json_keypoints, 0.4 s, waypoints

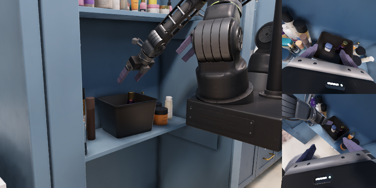R 430 -136 396, 52 40 -76, 77 -61 21, 110. L 603 33 280, 71 -3 -70, -5 -100 0, 90. Camera -319 839 476, 70 -68 -21, -69 -72 1
{"right": {"points": [367.2, -183.3, 486.5, 379.9, -96.4, 382.0, 479.6, -175.3, 409.4]}, "left": {"points": [517.6, 36.7, 364.0, 600.6, -22.2, 279.8, 605.7, 88.1, 280.1]}}

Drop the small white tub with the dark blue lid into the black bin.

{"right": {"points": [367.2, -182.8, 486.6, 380.1, -96.2, 382.0, 479.7, -175.0, 409.8]}, "left": {"points": [504.7, 43.7, 369.7, 587.2, -18.5, 287.4, 596.4, 91.6, 287.5]}}
